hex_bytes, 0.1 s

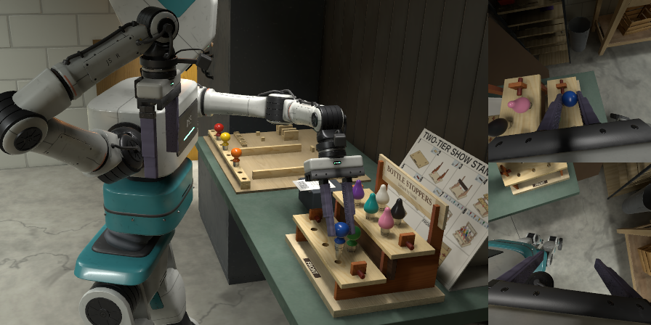R -153 414 1046, 0 100 0, -17 0 -99, 128. L 233 620 1140, 12 87 -49, -97 -1 -24, 36. Base. Camera 786, 1 37 93, 100 -2 0

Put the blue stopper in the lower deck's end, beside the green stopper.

8008008008008008000007ED800823800800800FFF800800800
